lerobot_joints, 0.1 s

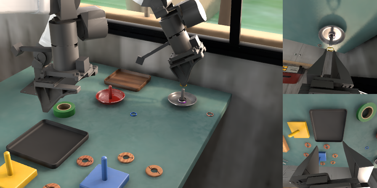R joints 50 29 67 85 93 47, 276 -6 128, 4 -5 -100, -5 100 -5, 75. L joints -1 25 86 38 90 0, 527 310 75, 50 1 -87, -2 100 0, 20. Camera 699 -675 563, -26 84 -48, 95 30 2
{"right_j1.pos": 50.3, "right_j2.pos": 28.7, "right_j3.pos": 66.6, "right_j4.pos": 85.3, "right_j5.pos": 93.5, "right_j6.pos": 47.4, "right_grip.pos": 100, "left_j1.pos": -1.1, "left_j2.pos": 25.4, "left_j3.pos": 86.4, "left_j4.pos": 38.1, "left_j5.pos": 90.2, "left_j6.pos": 0.0, "left_grip.pos": 26}

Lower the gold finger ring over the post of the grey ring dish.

{"right_j1.pos": 50.3, "right_j2.pos": 28.7, "right_j3.pos": 66.6, "right_j4.pos": 85.3, "right_j5.pos": 93.5, "right_j6.pos": 47.4, "right_grip.pos": 100, "left_j1.pos": -1.2, "left_j2.pos": 25.5, "left_j3.pos": 86.7, "left_j4.pos": 37.8, "left_j5.pos": 90.2, "left_j6.pos": 0.0, "left_grip.pos": 23}
